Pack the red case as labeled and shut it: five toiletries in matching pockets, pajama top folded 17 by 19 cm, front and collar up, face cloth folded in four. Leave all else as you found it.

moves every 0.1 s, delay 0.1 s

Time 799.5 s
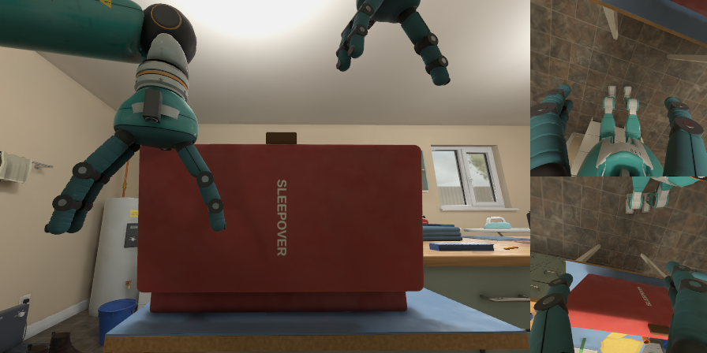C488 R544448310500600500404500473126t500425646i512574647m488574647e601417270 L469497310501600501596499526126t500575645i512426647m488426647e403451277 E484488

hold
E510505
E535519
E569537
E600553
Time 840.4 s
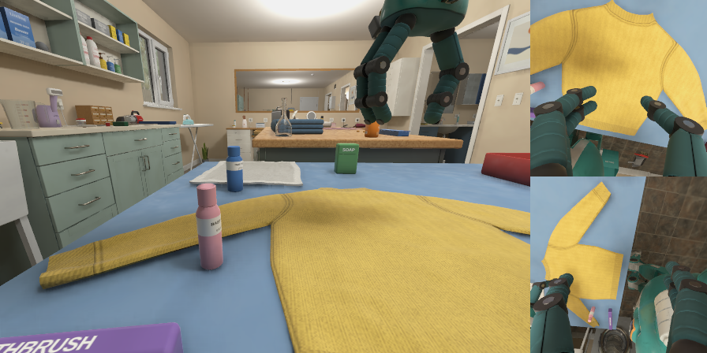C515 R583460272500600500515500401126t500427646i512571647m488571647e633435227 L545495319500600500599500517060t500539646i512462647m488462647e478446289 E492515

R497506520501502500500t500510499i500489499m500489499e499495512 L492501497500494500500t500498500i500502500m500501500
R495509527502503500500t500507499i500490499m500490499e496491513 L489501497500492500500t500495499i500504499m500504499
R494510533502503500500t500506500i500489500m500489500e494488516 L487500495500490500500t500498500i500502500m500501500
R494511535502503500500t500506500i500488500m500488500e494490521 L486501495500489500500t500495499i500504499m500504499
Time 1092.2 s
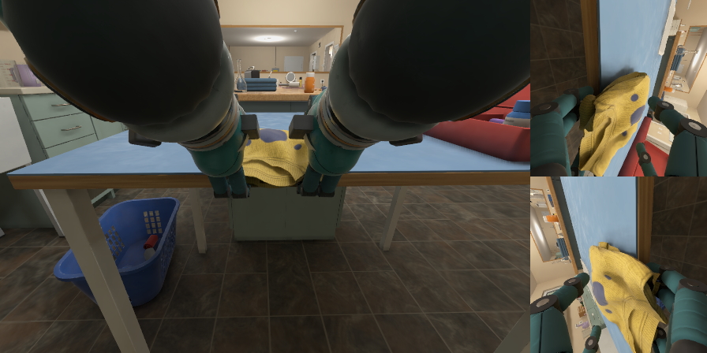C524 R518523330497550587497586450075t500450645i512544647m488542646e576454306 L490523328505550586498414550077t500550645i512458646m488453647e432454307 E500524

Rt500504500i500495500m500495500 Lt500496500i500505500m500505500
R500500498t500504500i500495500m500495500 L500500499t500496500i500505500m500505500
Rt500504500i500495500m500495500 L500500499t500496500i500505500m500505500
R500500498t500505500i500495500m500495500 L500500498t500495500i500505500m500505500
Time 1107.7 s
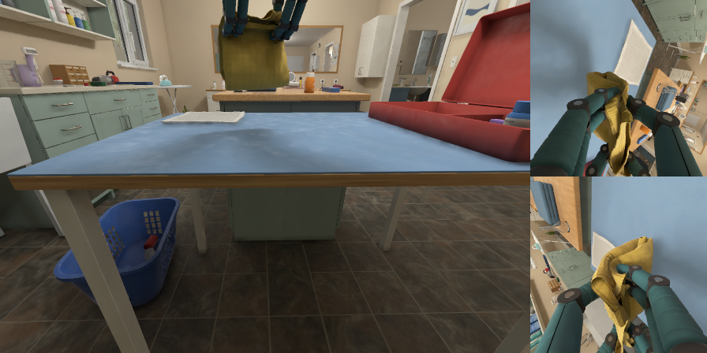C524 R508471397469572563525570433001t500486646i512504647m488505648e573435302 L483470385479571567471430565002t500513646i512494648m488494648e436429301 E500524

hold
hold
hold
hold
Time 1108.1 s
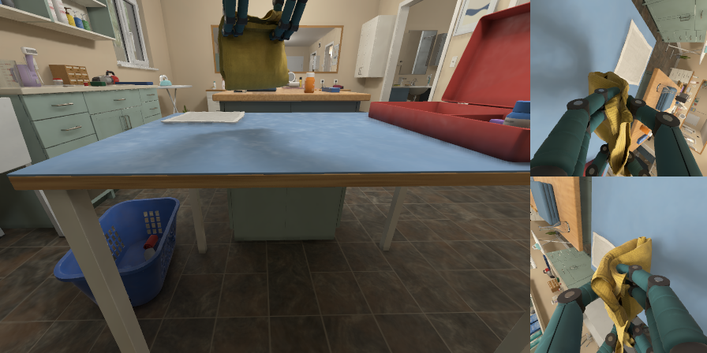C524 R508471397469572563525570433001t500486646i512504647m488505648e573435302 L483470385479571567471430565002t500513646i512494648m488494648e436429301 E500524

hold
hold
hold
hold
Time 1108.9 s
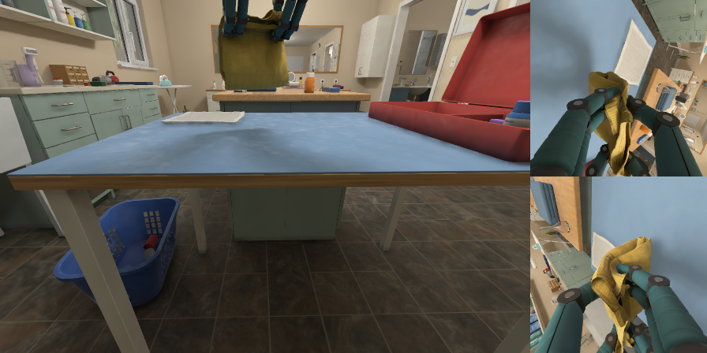C524 R508470397469572563525570433001t500486646i512504647m488505648e573435302 L483470385479571567471430565002t500513646i512494648m488494648e436429301 E500524

B501499499
B506496496
B513491490
B521485483
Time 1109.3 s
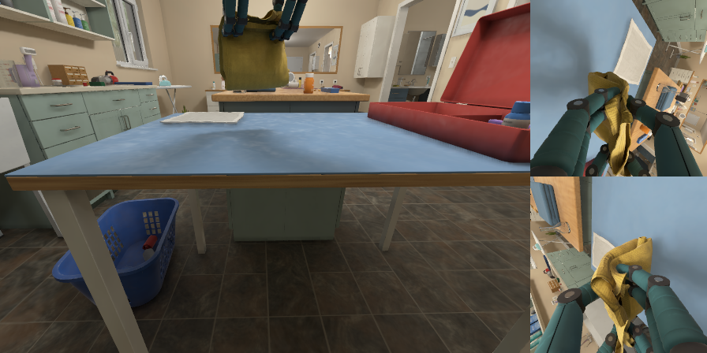C524 R508470397469571563525570433001t500486646i512504647m488505648e574435303 L483470385479571567471430565002t500513646i512494648m488494648e438429303 E500524

R502502503 L502502502 B529480477
B536475471
B542470466
B546467463
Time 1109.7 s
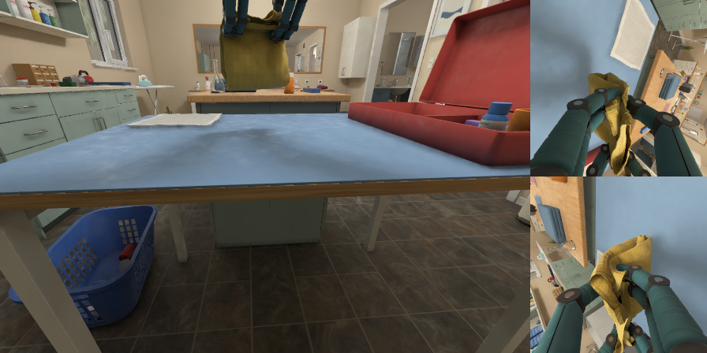C524 R508470397469572563525570433001t500486646i512504647m488505648e576435304 L483470385479571567471430565002t500513646i512494648m488494648e439429304 E500524

B550464461
B552463459
B552462457
B552462457
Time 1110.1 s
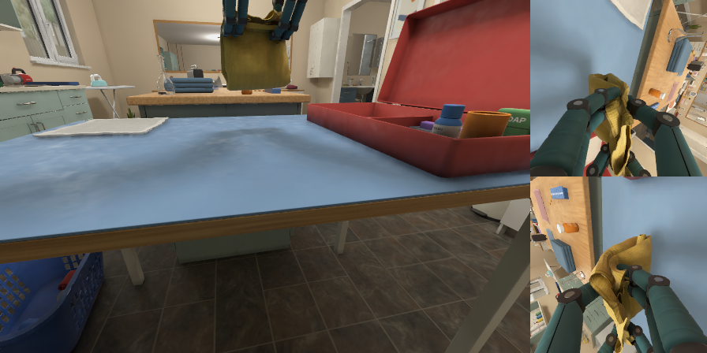C524 R508471397469572563525570433001t500486646i512504647m488505648e577435304 L483471385478571567471430565002t500513646i512494648m488494648e440429305 E500524

B550463459
B547465462
B543469465
L499499498500500500500 B538473469
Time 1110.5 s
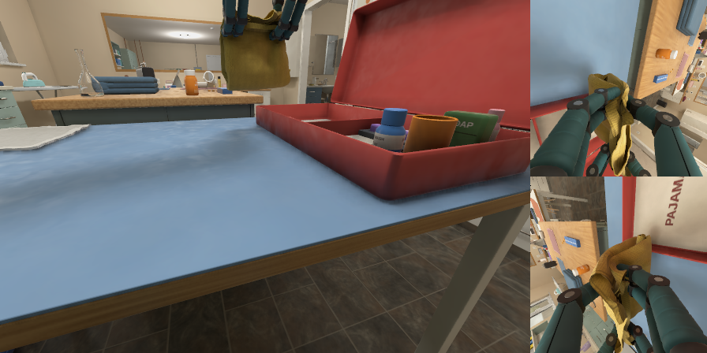C524 R508471397469572562525570433001t500486646i512504647m488505648e573435302 L483471385478571567471430566002t500513646i512494648m488494648e436429301 E500524

B532478474
B525483480
L499499499500500500500 B518488486
B509493493
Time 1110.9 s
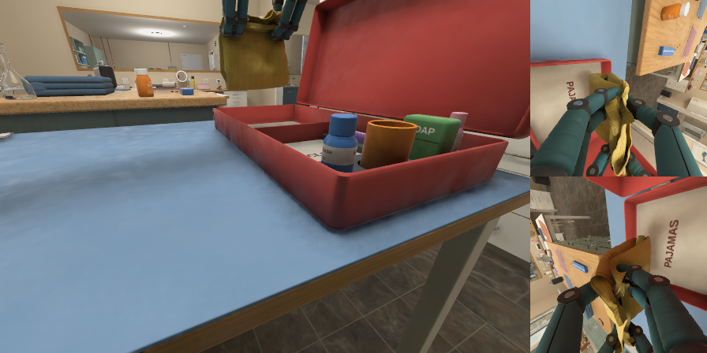C524 R508471397469572562525570433001t500486646i512504647m488505648e572435302 L483471385478571566471430566001t500513646i512494648m488494648e436429300 E500524

hold
hold
hold
hold
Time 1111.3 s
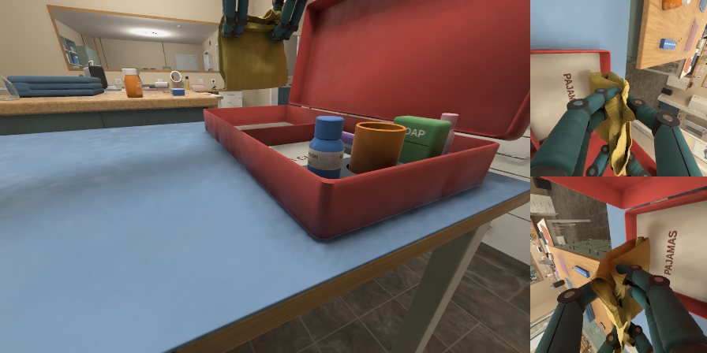C524 R508470397469572563525570433001t500486646i512504647m488505648e573435303 L483470385478571566471430566001t500513646i512494648m488494648e436429301 E500524

hold
hold
hold
hold
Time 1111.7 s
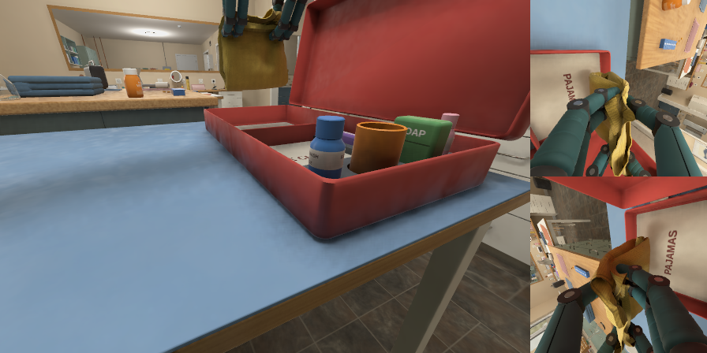C524 R508471397469572563525570433001t500486646i512504647m488505648e573435302 L483471385478571566471430566001t500513646i512494648m488494648e436429301 E500524

hold
hold
hold
hold
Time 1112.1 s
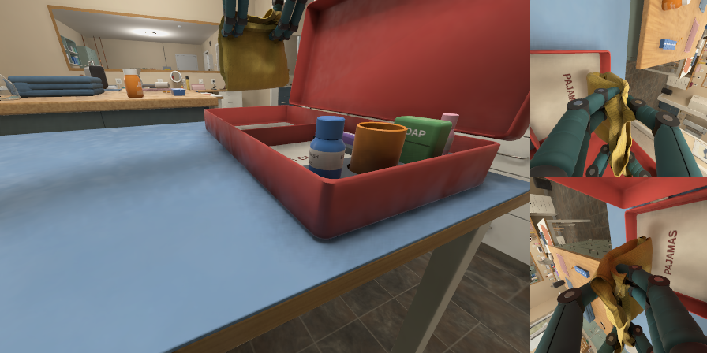C524 R508471397469572563525570433001t500486646i512504647m488505648e573435302 L483471385478571566471430566001t500513646i512494648m488494648e436429301 E500524

R500500500
hold
hold
hold
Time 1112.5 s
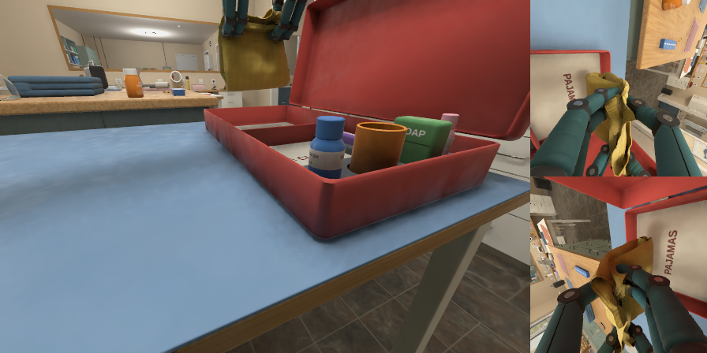C524 R508471397469572563525570433001t500486646i512504647m488505648e573435302 L483471385478571566471430566001t500513646i512494648m488494648e436429301 E500524

hold
hold
hold
hold
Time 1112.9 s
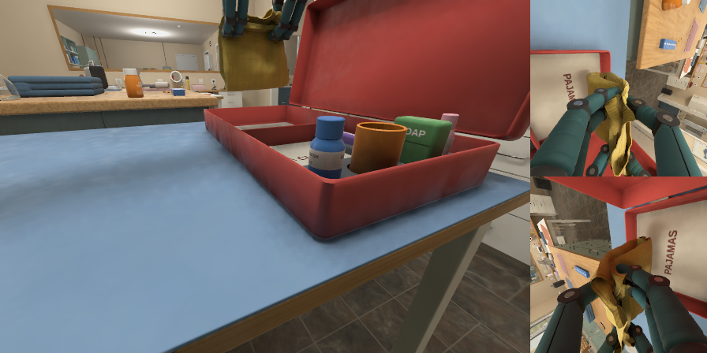C524 R508471397469572563525570433001t500486646i512504647m488505648e573435302 L483471385478571566471430566001t500513646i512494648m488494648e436429301 E500524

hold
hold
hold
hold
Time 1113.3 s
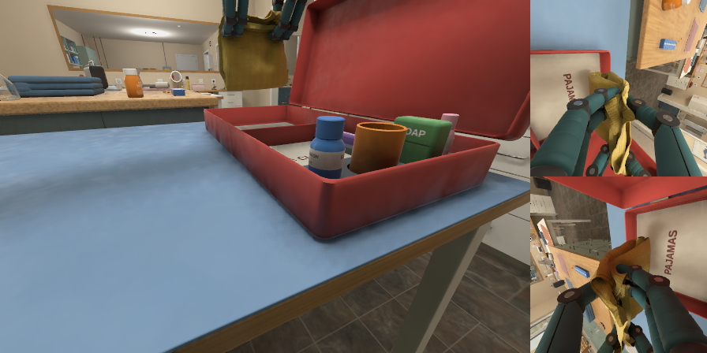C524 R508471397469572563525570433001t500486646i512504647m488505648e573435302 L483471385478571566471430566001t500513646i512494648m488494648e436429301 E500524

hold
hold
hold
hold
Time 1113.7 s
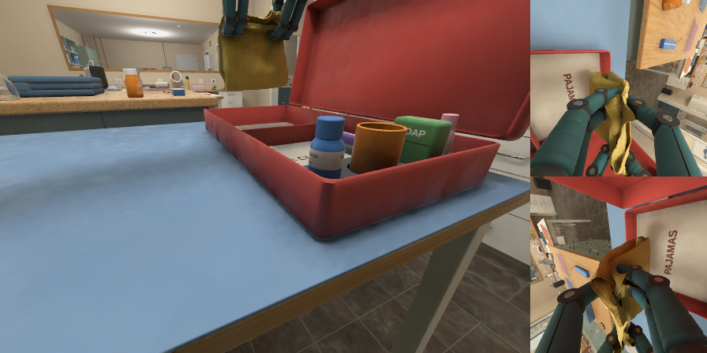C524 R508471397469572563525570433001t500486646i512504647m488505648e573435302 L483471385478571566471430566001t500513646i512494648m488494648e436429301 E500524

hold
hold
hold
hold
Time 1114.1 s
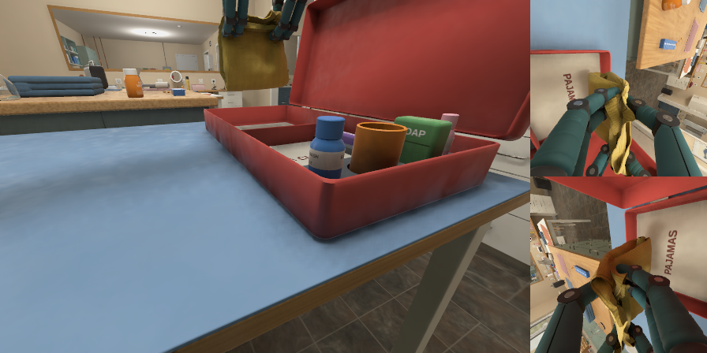C524 R508471397469572563525570433001t500486646i512504647m488505648e573435302 L483471385478571566471430566001t500513646i512494648m488494648e436429301 E500524

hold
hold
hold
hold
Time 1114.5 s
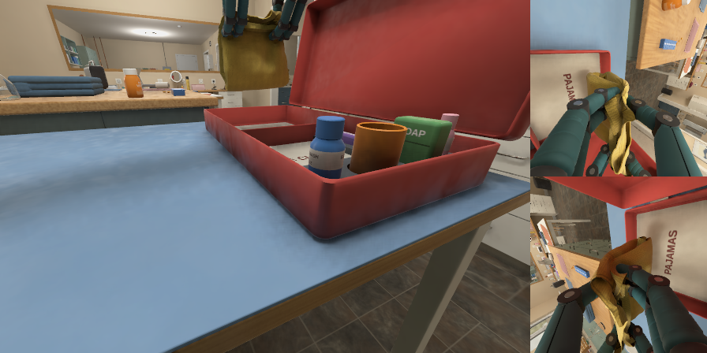C524 R508471397469572563525570433001t500486646i512504647m488505648e573435302 L483471385478571566471430566001t500513646i512494648m488494648e436429301 E500524

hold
R501500500 L501500500
R503500501 L502500501 B499502500
R505500502 L505500502 B498505500
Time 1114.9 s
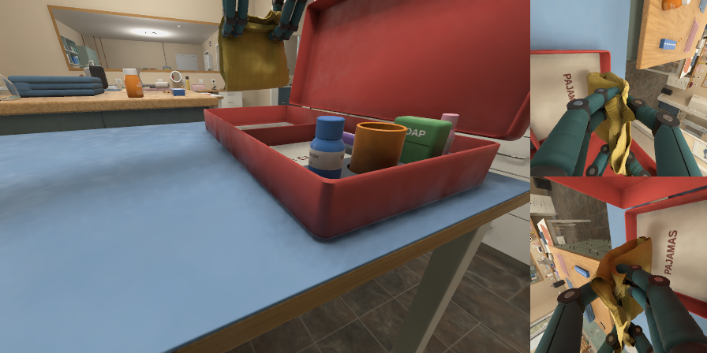C524 R508471397469572563525570433001t500486646i512504647m488505648e573435302 L483471385478571566471430566001t500513646i512494648m488494648e436429301 E500524

R507499503 L507500503 B496508500
R509499504 L509500504 B495511500
R511500504 L511500504 B495512500
R512500505 L512500504 B495512500
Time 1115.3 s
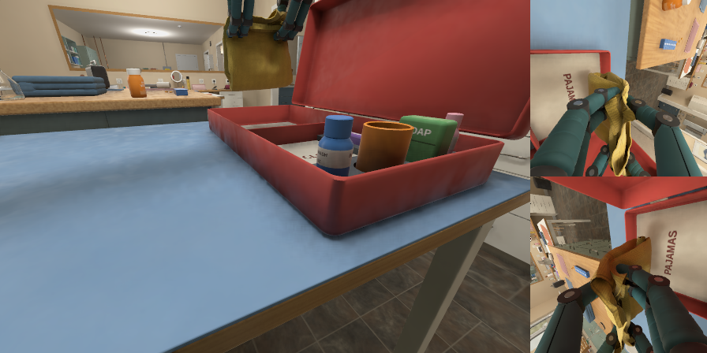C524 R512470398469572563525570433001t500486646i512504647m488505648e574436302 L487471387478572566471430566001t500513646i512494648m488494648e441430301 E500524

R512500505 L512500505 B495511500
R511500504 L510500504 B496510500
R508500503 L508499503 B497508500
R505500503 L505500502 B498505500
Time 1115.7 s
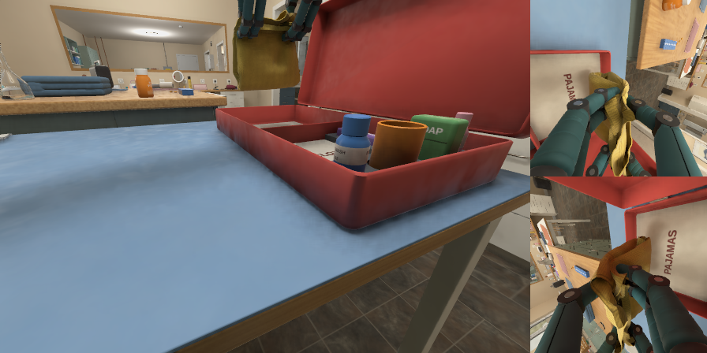C524 R516470400469572563525570433001t500486646i512504647m488505648e576437302 L491471388478572566471430566001t500513646i512494648m488494648e446431302 E500524

hold
hold
hold
hold
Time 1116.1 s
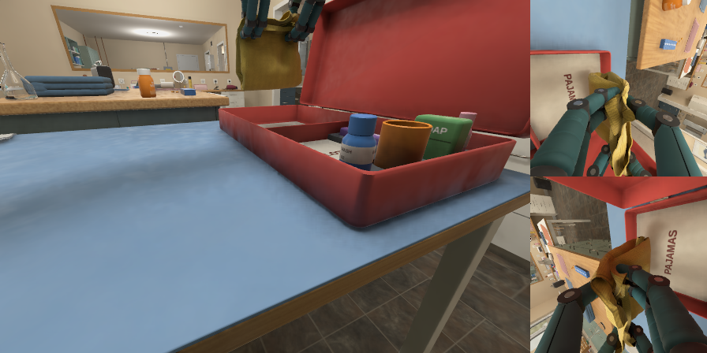C524 R517471401469572563525570433001t500486646i512504647m488505648e576437302 L492471389478572566471430566001t500513646i512494648m488494648e448432302 E500524

L499499500
hold
hold
hold
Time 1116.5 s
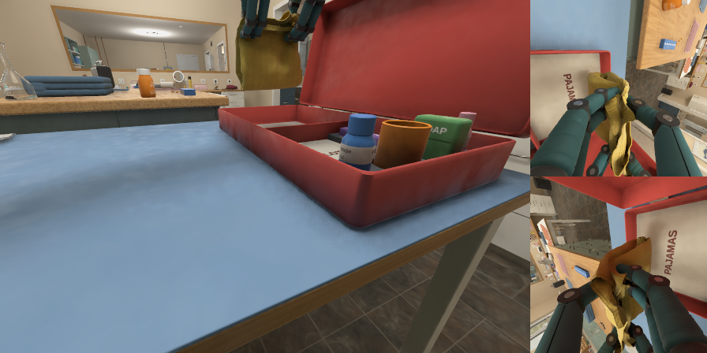C524 R517471401469572563525570433001t500486646i512504647m488505648e576437302 L492471389478571566471430566001t500513646i512494648m488494648e448432302 E500524

hold
hold
hold
hold
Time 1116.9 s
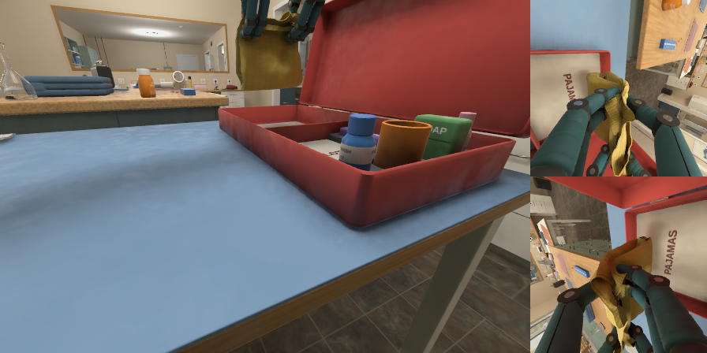C524 R517471401469572563525570433001t500486646i512504647m488505648e576437302 L492471389478571566471430566001t500513646i512494648m488494648e448432302 E500524

hold
hold
hold
hold
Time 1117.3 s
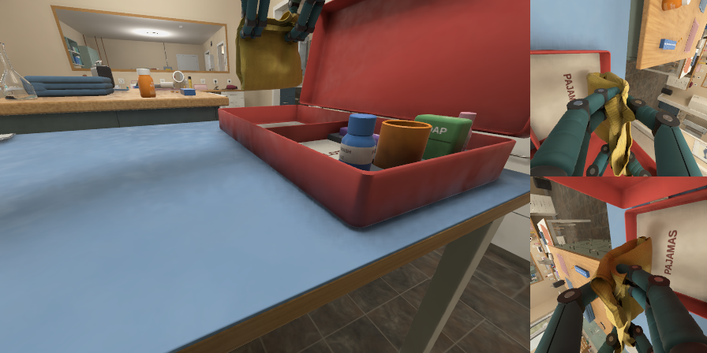C524 R517471401469572563525570433001t500486646i512504647m488505648e576437302 L492471389478571566471430566001t500513646i512494648m488494648e448432302 E500524

hold
hold
hold
hold
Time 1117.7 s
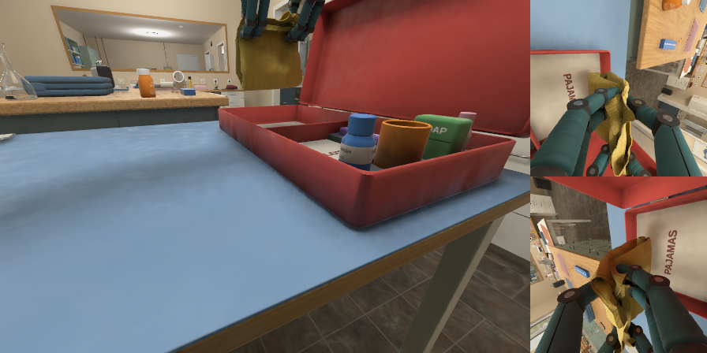C524 R517471401469572563525570433001t500486646i512504647m488505648e576437302 L492471389478571566471430566001t500513646i512494648m488494648e448432302 E500524

hold
hold
hold
hold
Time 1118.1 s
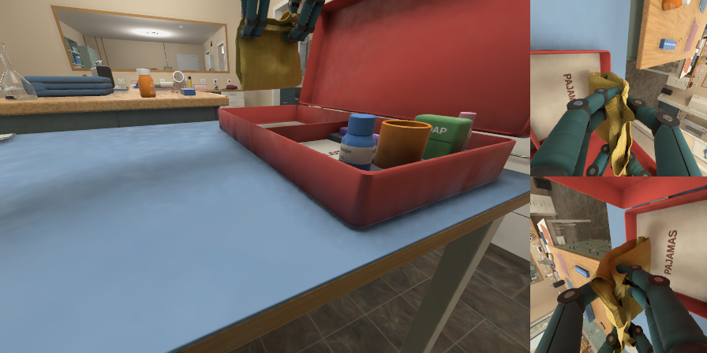C524 R517471401469572563525570433001t500486646i512504647m488505648e576437302 L492471389478571566471430566001t500513646i512494648m488494648e448432302 E500524

R500501501 L500501502
R499502503501500500500 L501501504501500500500
R499503505502500500500 L501503505502500500500
R500504506503500500500 L500503505502500500500
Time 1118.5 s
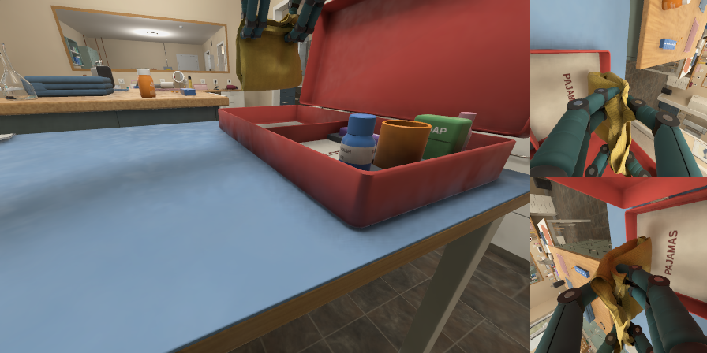C524 R517471401469571563525570433001t500486646i512504647m488505648e576438303 L492471390478571567471430565001t500513646i512494648m488494648e448432302 E500524

R500505507503500500500 L499505507503500500500
R499506508503500500500 L500507508503500500500
R499509511504500500500 L499509510504500500500
R498511512505500500500 L499510512505500500500
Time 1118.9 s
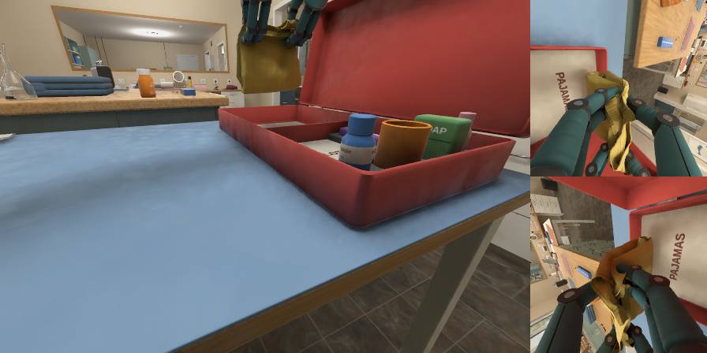C524 R517473405469568566526573437001t500486646i512504647m488505648e574441304 L492473393478568570471427562001t500513646i512494648m488494648e449435303 E500524

R499512513505500500500 L499512512505500500500
R499513514505501500500 L500513512505500499500
R499514513505501500500 L499514512505499499500
R498514511504500500500 L499514511505500500500
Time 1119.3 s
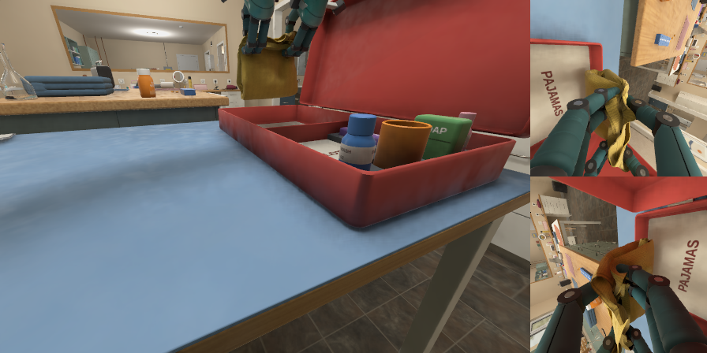C524 R516479411470563571525578442001t500486646i512504647m488505648e572445305 L492479399478563575470423556001t500513646i512494648m488494648e450439304 E500524

R499514509503500499500m500479489 L500514508504500500500
R499513507503500499500 L500514506
R500513505 L499513505501500499500
R500514504 L499514503
